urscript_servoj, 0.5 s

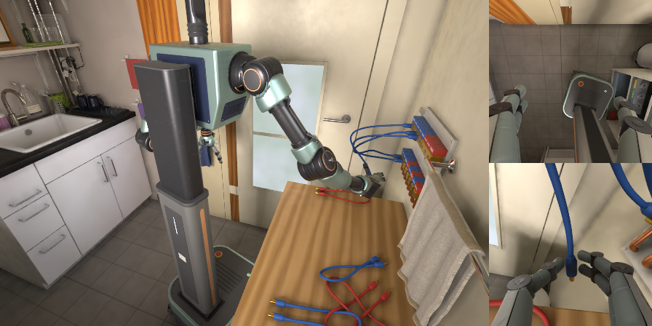R joints 3 36 51 138 -29 -51, 565 -536 861, 93 9 -37, 27 -83 48, 19, tips 0 -18 146, 12 18 146, -12 20 146. L joints -27 5 121 5 -95 107, 273 254 838, 0 0 -100, 25 -97 0, 126, tips 0 75 145, 12 -74 147, -12 -74 147. Torso joints 825. Base. Camera -557 -667 1523, 67 54 -51, 62 -79 -2
servoj([0.0495, 0.6294, 0.8867, 2.4153, -0.4984, -0.8862]) # right
rq_move(216) # right
set_thumb([0.000, -0.018, 0.146]) # right
set_index([0.012, 0.018, 0.146]) # right
set_middle([-0.012, 0.020, 0.146]) # right
servoj([-0.4630, 0.0946, 2.1201, 0.0839, -1.6517, 1.8718]) # left
rq_move(0) # left
set_thumb([0.000, 0.075, 0.145]) # left
set_index([0.012, -0.074, 0.147]) # left
set_middle([-0.012, -0.074, 0.147]) # left
set_torso([0.825])
set_base([0.000, 0.000, 0.0000])

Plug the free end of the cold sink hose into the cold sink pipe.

rq_move(255) # right
set_thumb([0.000, 0.000, 0.139]) # right
set_index([0.012, 0.006, 0.143]) # right
set_middle([-0.012, 0.007, 0.143]) # right
set_base([0.000, 0.000, -0.0001])
